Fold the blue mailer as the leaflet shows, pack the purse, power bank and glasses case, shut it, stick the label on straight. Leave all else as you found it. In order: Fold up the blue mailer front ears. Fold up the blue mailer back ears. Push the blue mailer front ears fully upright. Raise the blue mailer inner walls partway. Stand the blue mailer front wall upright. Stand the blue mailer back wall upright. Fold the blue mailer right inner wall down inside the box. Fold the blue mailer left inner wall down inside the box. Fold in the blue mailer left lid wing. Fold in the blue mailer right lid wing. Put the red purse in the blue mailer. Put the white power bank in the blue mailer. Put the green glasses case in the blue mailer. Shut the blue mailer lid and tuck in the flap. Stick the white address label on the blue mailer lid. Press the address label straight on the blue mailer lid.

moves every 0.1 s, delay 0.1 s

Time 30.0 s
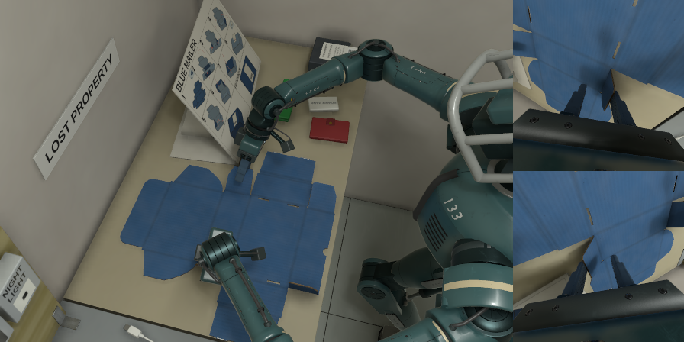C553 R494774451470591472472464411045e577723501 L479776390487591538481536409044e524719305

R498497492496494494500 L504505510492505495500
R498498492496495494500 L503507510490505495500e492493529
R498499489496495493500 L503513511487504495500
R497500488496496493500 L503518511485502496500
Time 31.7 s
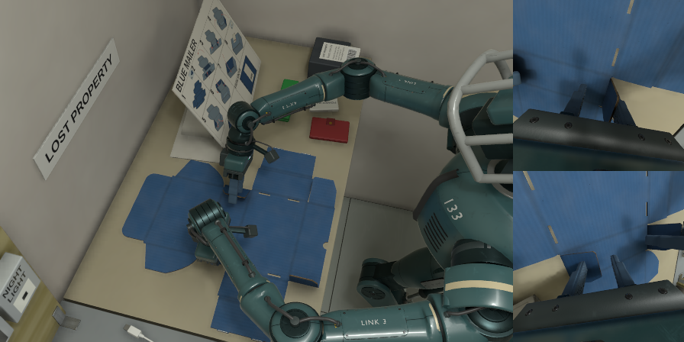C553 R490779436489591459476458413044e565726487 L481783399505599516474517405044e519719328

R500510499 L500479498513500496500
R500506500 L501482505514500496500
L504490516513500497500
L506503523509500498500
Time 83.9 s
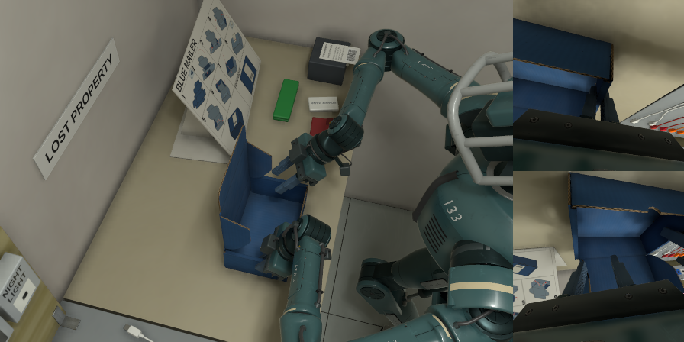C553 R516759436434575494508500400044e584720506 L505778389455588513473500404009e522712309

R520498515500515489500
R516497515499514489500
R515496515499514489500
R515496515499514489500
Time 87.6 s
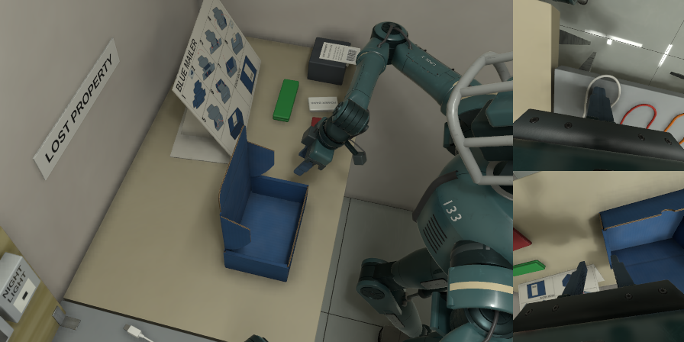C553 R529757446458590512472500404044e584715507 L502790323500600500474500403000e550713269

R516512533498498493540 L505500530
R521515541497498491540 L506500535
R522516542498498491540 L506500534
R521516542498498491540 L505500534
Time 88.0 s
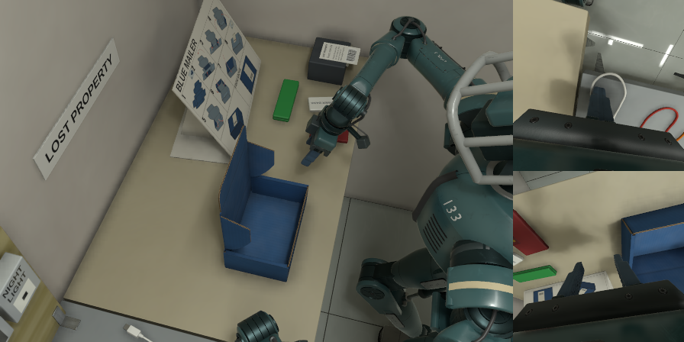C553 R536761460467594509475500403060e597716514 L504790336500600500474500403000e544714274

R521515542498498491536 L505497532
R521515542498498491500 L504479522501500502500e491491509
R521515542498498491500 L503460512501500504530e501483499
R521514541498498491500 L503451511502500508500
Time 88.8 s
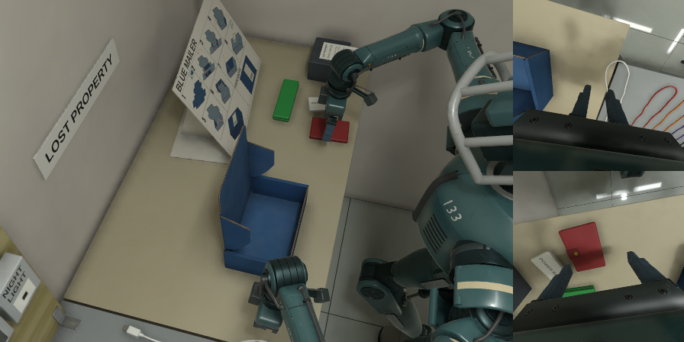C553 R554774496492600501481500402100e628715519 L507763354483598505474500403030e539706279

R505503509500499498500 L501490505
hold
hold
R499514501
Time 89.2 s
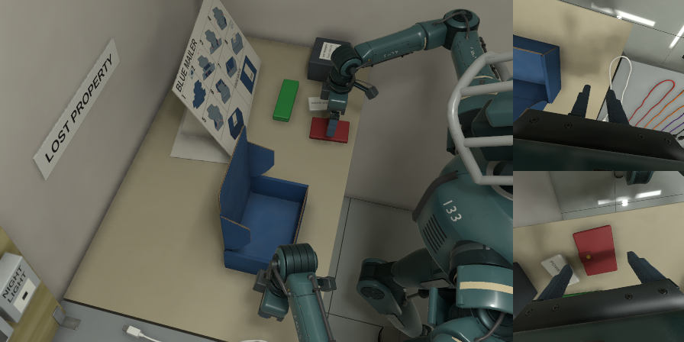C553 R556776500495600501482500402100e631715519 L508758356480598505474500403030e538703281

R499527502
R500530502
R500523501500501500474
R500514500
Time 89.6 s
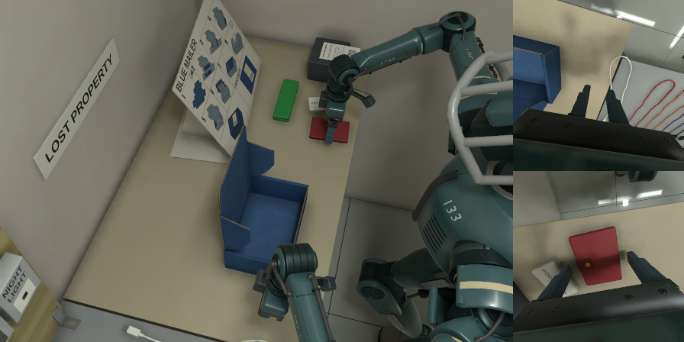C553 R556786501495600501482500402100e630716519 L508758356480598505474500403030e538704281

R500506500500500500462
hold
R500502500500500500460
R500502500500500500490
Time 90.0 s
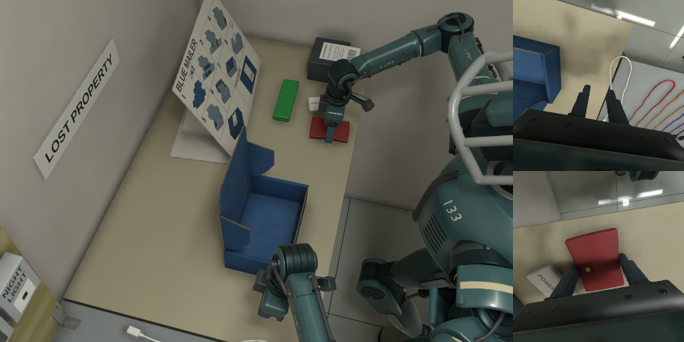C553 R556788501495600501481500402067e630717519 L508758356480598505474500403030e538704281

R500503499500500500490
R500503500500500500490
R500504500500500500490
R500503500500500500490
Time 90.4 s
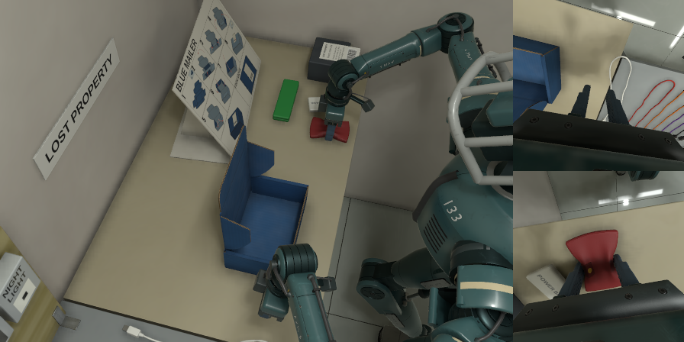C553 R556788501495600501481500402053e629717519 L508758356480598505474500403030e538704280

R500503500500500500490
R500502501500500500490
R500498501500500500490
R500480501500500501490
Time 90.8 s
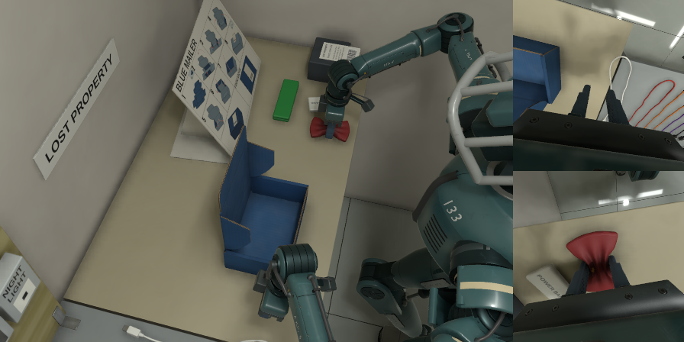C553 R556788501495600501482500402035e629717519 L508758356480598505474500403030e538704280

R499459498500501502490
R497454491501501503490
R493462483501501502490
R487474471500501502490
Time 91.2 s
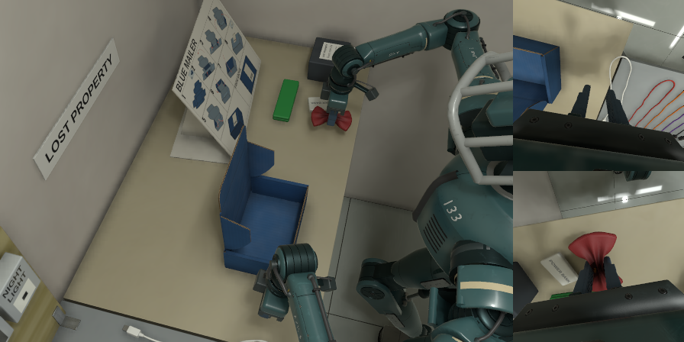C553 R555773498492600502481500402020e631715519 L508758356480598505474500403030e538704281

R483484460500501502490e471499501
R481490453501501502492e462498499
R480492451501501502492e457502496
R480493451500501502493e455504493
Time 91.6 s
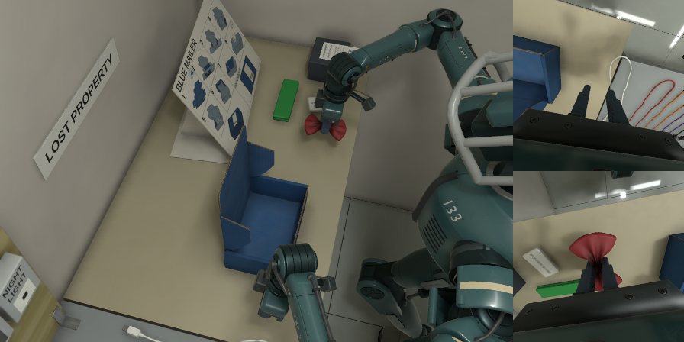C553 R548766481489599503479500402013e620714519 L508758356480598505474500403030e538704281

R480493451500501503494e453502489
R480493452501501503494e451500485
R480493451501500502500e450500481 Le501497499
R479492451500500502500e450499476
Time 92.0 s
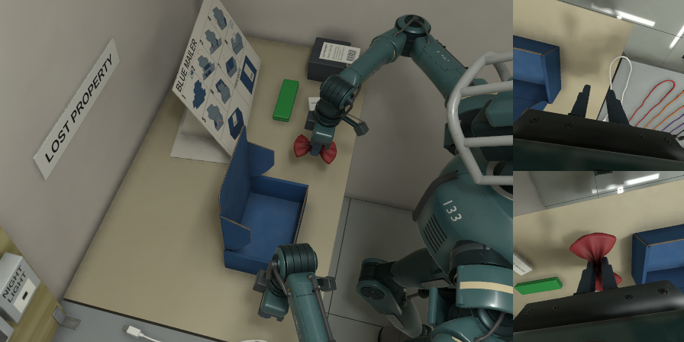C553 R539764460486599504477500403012e600715515 L508758356480598505474500403030e538704281

R479492451500501503500e453498474
R479493452501501503500
R479493452501501503500
R479492452500501503500
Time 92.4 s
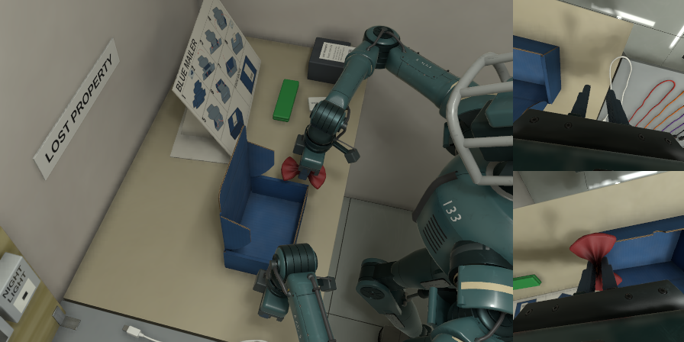C553 R530760439483598505476501403012e579715503 L508758356480598505474500403030e538703281

R478493453500501503500
R474495456500501503500
R468498458501501503500
R463500463501500503500
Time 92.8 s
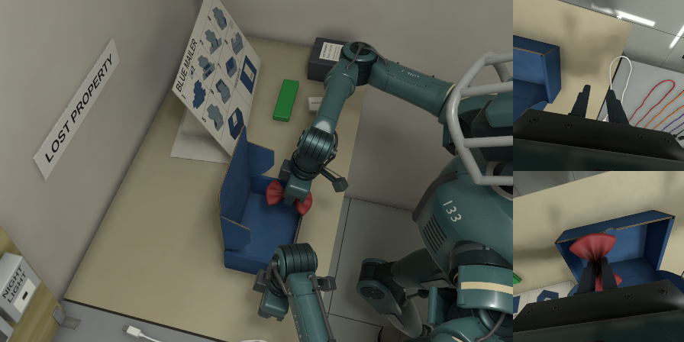C553 R520758419480598505475500403012e563713487 L508758356480598505474500403030e538703281

R462504468500500503500
R475521481
R490541494
R499550501
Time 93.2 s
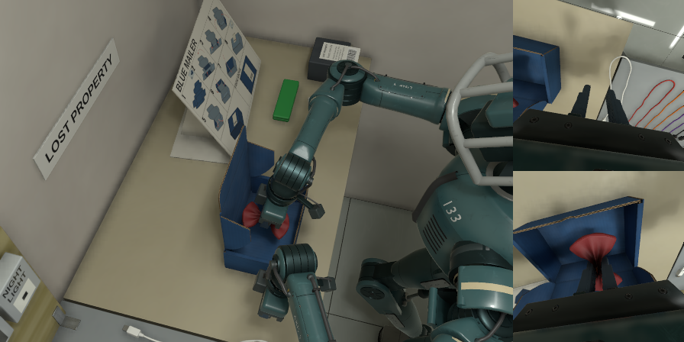C553 R508764408477597506474500403012e555714472 L508758356480598505474500403030e538703281

R501547502 L500500500
R500539501
R500529501500500500540
R500515500500500500540
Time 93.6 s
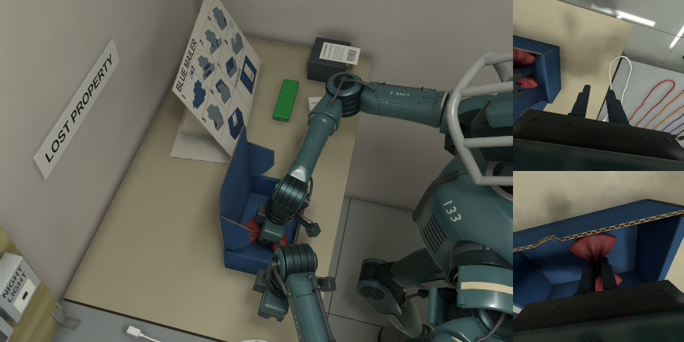C553 R508782409477597506474500403012e555723472 L508758356480598505474500403030e539703280

R501505500500500500540
R500500500500500500536
hold
hold
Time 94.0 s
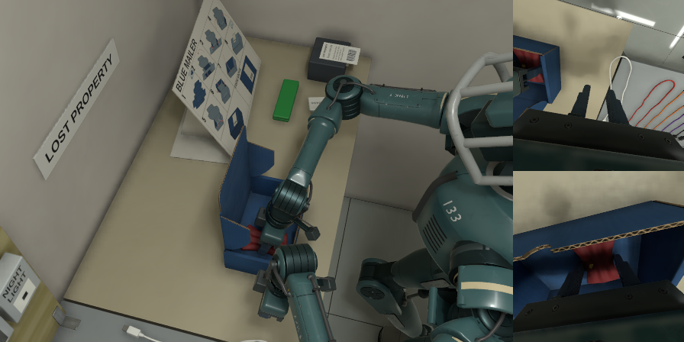C553 R508785409477597506474500403060e556725471 L508758356480598505474500403030e539703280

hold
hold
R500498500500500500514
R500490500
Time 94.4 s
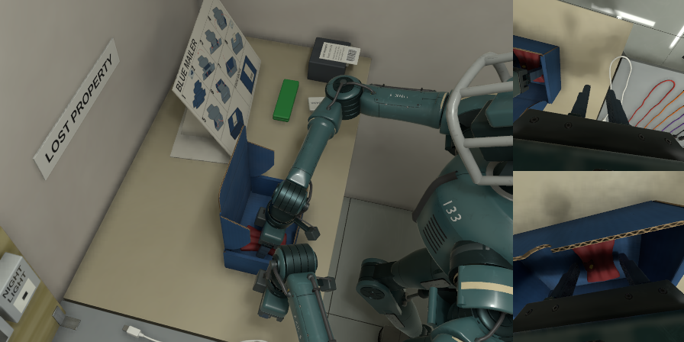C553 R508785409477597506474500403076e556725471 L508758356480598505474500403030e539703280

R500480500
R500472500
R500468500
R500465500
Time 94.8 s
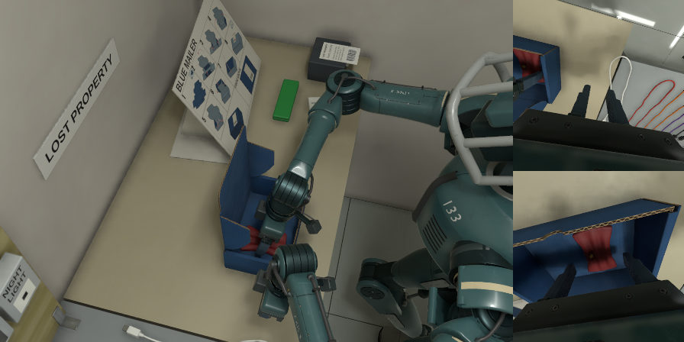C553 R508776409477597506474500403086e555722472 L508758356480598505474500403030e539703280

R500466500
R500478500
hold
hold
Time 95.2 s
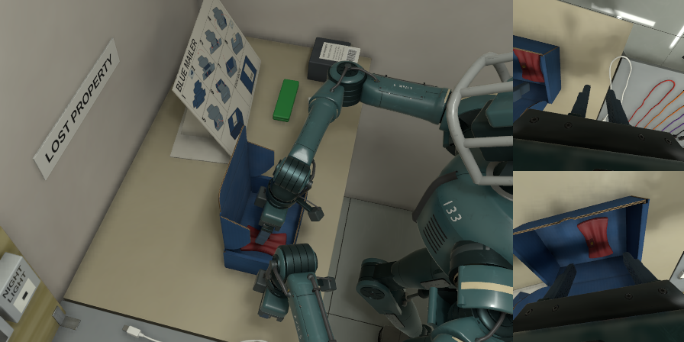C553 R508764409477597506474500403086e555715472 L508758356480598505474500403030e539703280

hold
R511500519
R521499539
R526499549
R526499548500499500489
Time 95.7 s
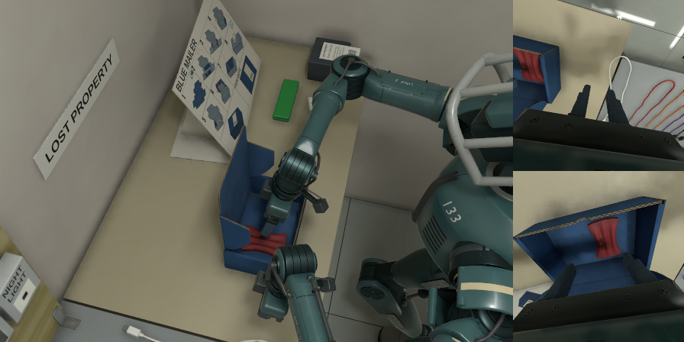C553 R512764416477597506474500403086e559715480 L508758356480598505474500403030e539703280

R526500547
R526500548500499499500
R524501548
R522502549
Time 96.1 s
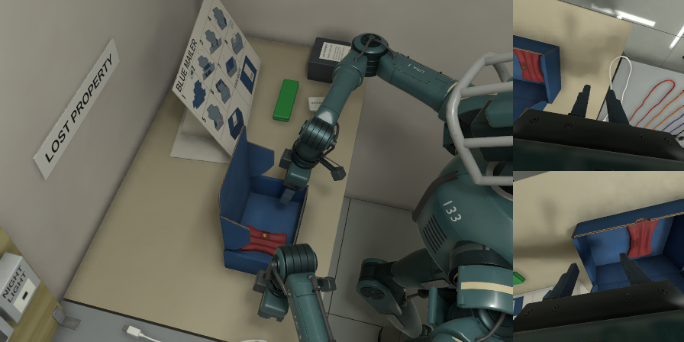C553 R523764437476597506476500403075e573715499 L508758356480598505474500403030e539703280

R521504549500499499500
R519505549
R518507549
R517508550500500500500
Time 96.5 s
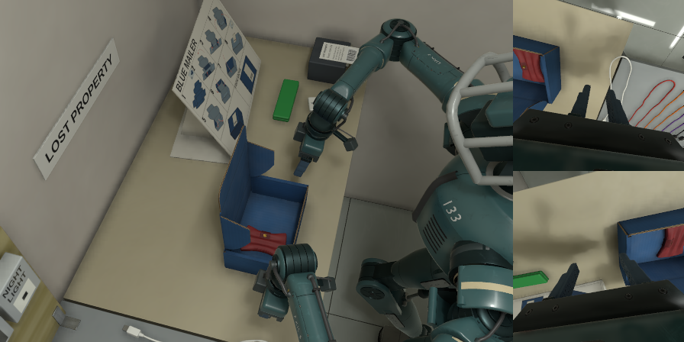C553 R532765458477597505477500403075e593715512 L508758356480598505474500403030e539703280

R516508551500499500500
R516508551
R516508550
R516508550500500500500
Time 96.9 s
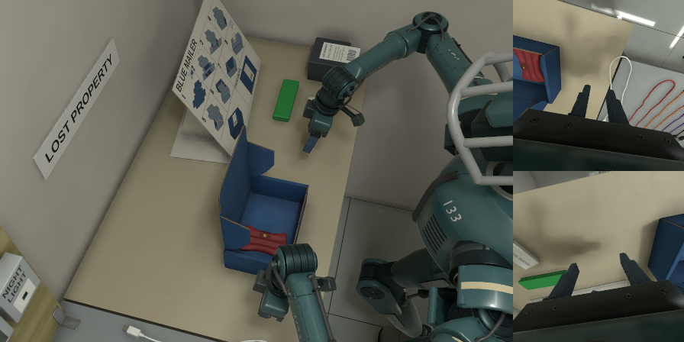C553 R539769480476597505478500402075e614716519 L508758356480598505474500403030e539703280

R516507551500499500500
R516507551
R516508551
R516508550500500500500
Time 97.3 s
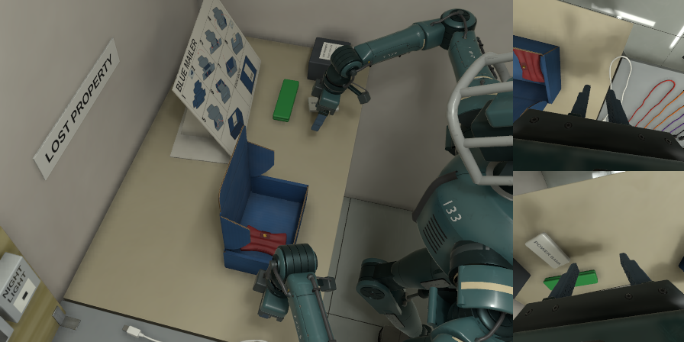C553 R546772501476597505479500402075e631715519 L508758356480598505474500403030e539703280

R516508550500499500500
R515508547
R509505529
R503502511
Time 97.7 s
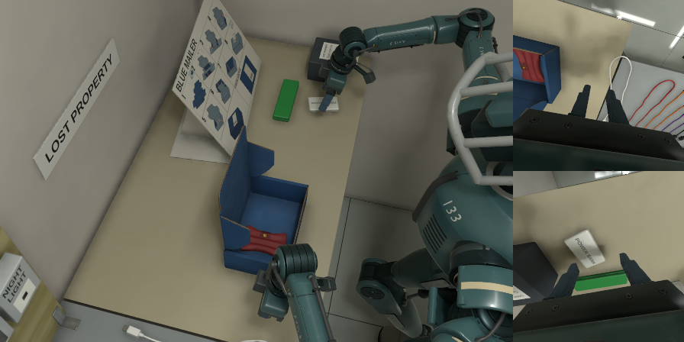C553 R553775522476597504480500402075e640713518 L508758356480598505474500403030e539703280

hold
hold
R499513501500499500500
R499526503500498500500
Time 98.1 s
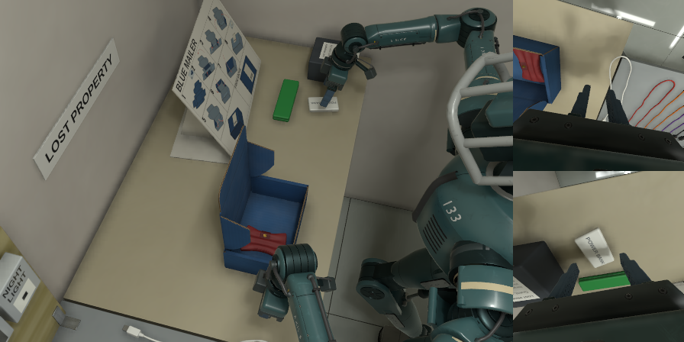C553 R554776525476597505480500402075e641713518 L508758356480598505474500403030e539703280

R499530503
R500523501
R500513500
hold
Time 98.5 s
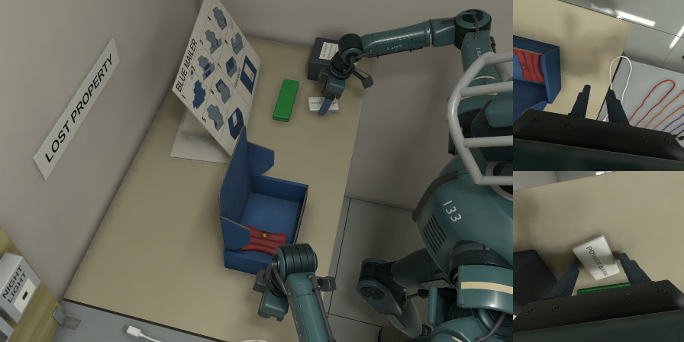C553 R553786526476597504482500402075e639714518 L508758356480598505474500403030e539703280

hold
R500500500500500500496
hold
R500500500500500500496
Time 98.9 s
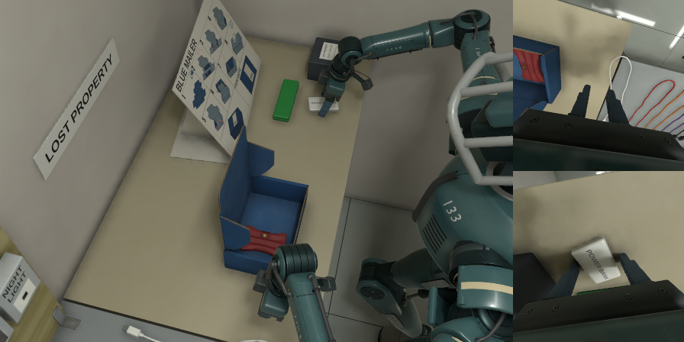C553 R553787526476597505482500402072e639715519 L508758356480598505474500403030e539703280

R500500500500500500496
R500500500500500500496
R500500500500500500496
R500500500500500500496
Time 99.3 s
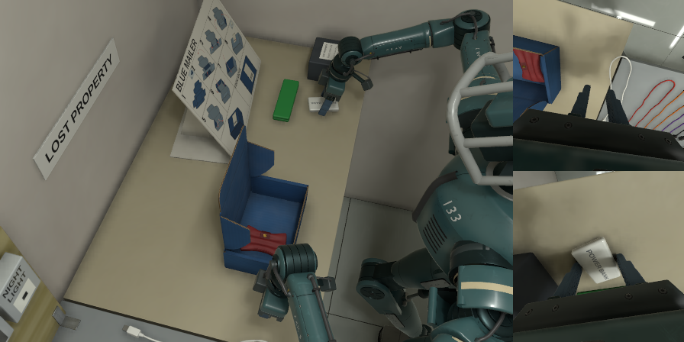C553 R553788526476597505482500402064e639715519 L508758356480598505474500403030e539703280

R500500500500500500496
R500500500500500500496
hold
R500500500500500500496
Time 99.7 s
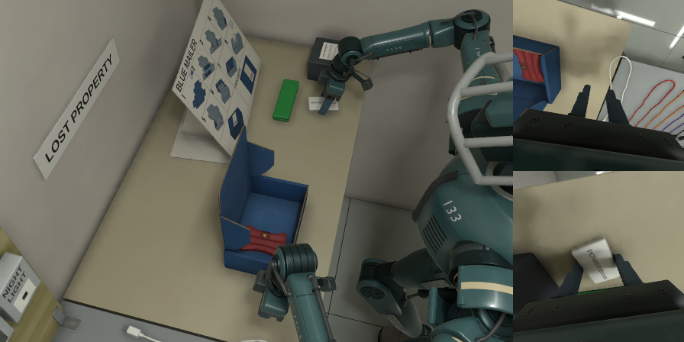C553 R553787526476597505482500402059e639715519 L508758356480598505474500403030e539703280

hold
R499490499500500500496
R499471497
R496464487
R493471473500500500505
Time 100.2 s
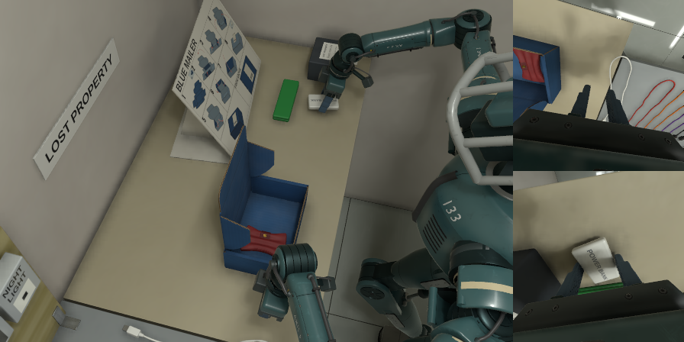C553 R553782525476597504482500402058e640714518 L508758356480598505474500403030e539703280

R489483461
R487489455500501500500
R486492451e478501504
R486492451500501500500e473501502
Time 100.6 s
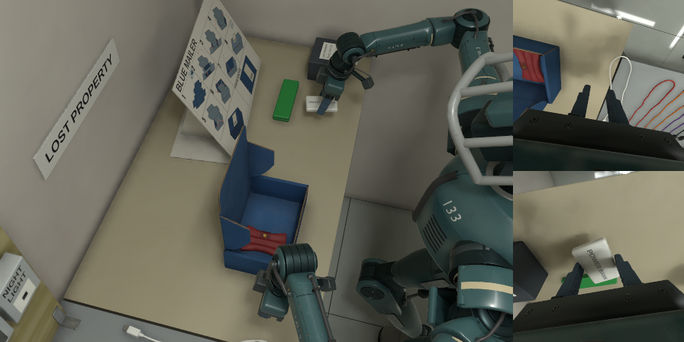C553 R550774513476597505481500402058e636714519 L508758356480598505474500403030e539703280

R486492451500501500500e470500502
R487493451
R486493451500501500500
R486493451
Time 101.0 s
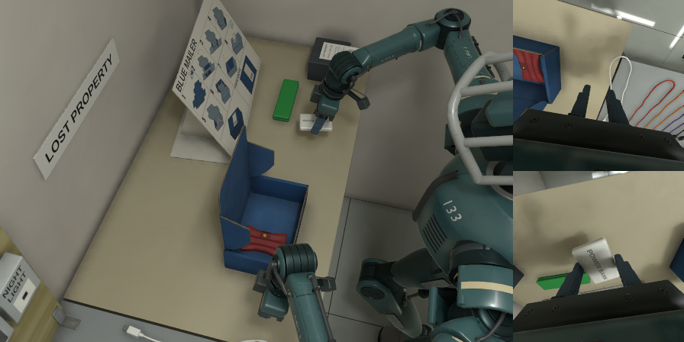C553 R543770490476597505479500402058e624714519 L508758356480598505474500403030e539703281

R486492452500501500500
R487492452
R487493451500501500500
R487493452
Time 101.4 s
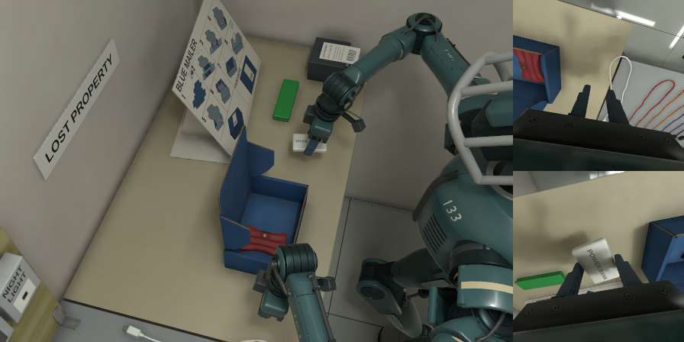C553 R537767469477597506478500402058e605716517 L508758356480598505474500403030e539703281

R486492452500501500500
R484492452e454496476
R480494456499502501500e457496472
R475497459e460497470
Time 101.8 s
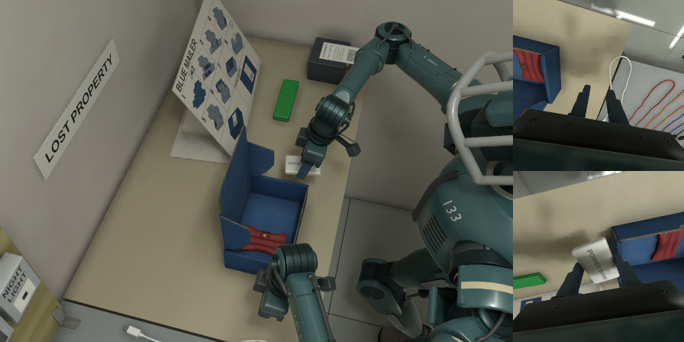C553 R531764448477597506476500403057e585716508 L508758356480598505474500403030e538703281

R469499463500501500500
R464501466
R469500475500501501500
R484500488
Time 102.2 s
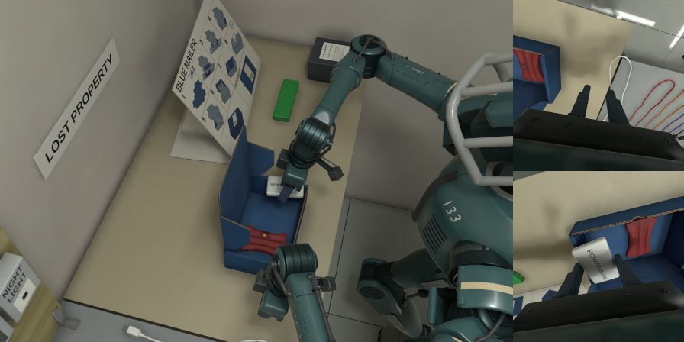C553 R518764432478597506474500403057e568715493 L508758356480598505474500403030e539703281

hold
hold
hold
R500500500
